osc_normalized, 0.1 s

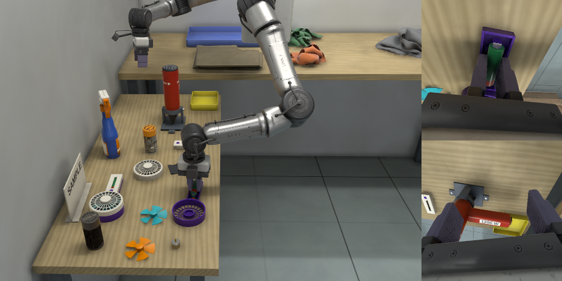R 503 51 244, 6 11 -99, 39 -92 -7, 94. L 206 586 30, 0 0 -100, -100 3 0, 16. Base. Camera 33 1632 830, 10 -85 -51, -99 -11 -1

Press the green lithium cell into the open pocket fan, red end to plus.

[0.000, 0.000, 0.000, 0.000, 0.000, 0.000, -1.00, 0.000, 0.002, -0.003, 0.000, 0.000, 0.000, 1.00, 0.000, 0.000, 0.000]
